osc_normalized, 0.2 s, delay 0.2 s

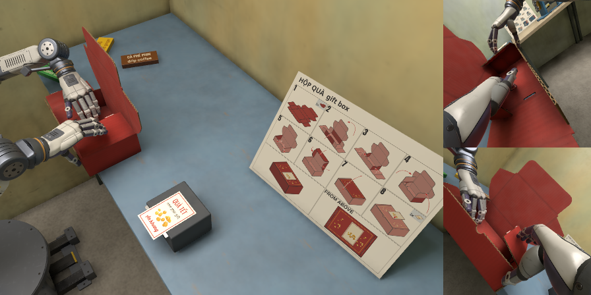R 537 -167 886, 46 13 -88, 76 45 46, 91, tips 15 -7 124, 21 99 126, 4 100 125, -13 100 122, -28 99 105. L 548 49 800, 2 -26 -96, -16 95 -26, 0, tips 56 -104 74, 21 -105 125, 5 -108 125, -12 -107 122, -28 -98 105. Camera 572 -894 1604, 30 58 -76, 89 -46 -1

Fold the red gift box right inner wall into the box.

[0.002, -0.003, -0.020, -0.049, 0.076, 0.023, -0.83, 0.000, 0.000, 0.000, 0.000, 0.000, 0.000, 0.000, 0.000, 0.000, 0.000, 0.000, 0.000, 0.000, 0.000, 0.000, 0.000, 0.000, 0.000, 0.000, 0.000, 0.000, 1.00, 0.000, 0.000, 0.000, 0.000, 0.000, 0.000, 0.000, 0.000, 0.000, 0.000, 0.000, 0.000, 0.000, 0.000, 0.000]
